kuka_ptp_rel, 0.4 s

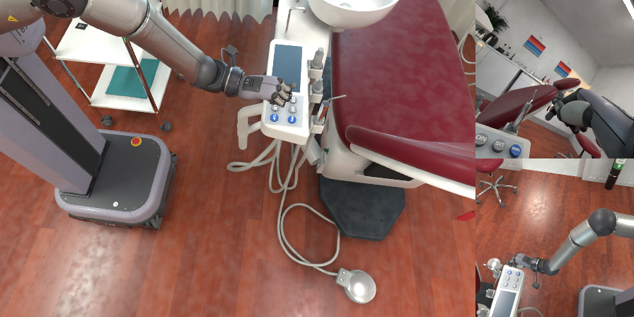R joints 112 -9 16 85 27 59 -7, 670 -22 871, 70 8 -71, 70 -30 65, 0, tips 30 69 74, 17 38 100, 5 34 54, -9 32 49. Torso joints 722. Camera 616 -448 1411, -6 44 -90, 99 13 0

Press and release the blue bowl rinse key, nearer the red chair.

PTP_REL {A1 9.82, A2 1.75, A3 1.83, A4 13.71, A5 0.52, A6 3.59, A7 1.74}
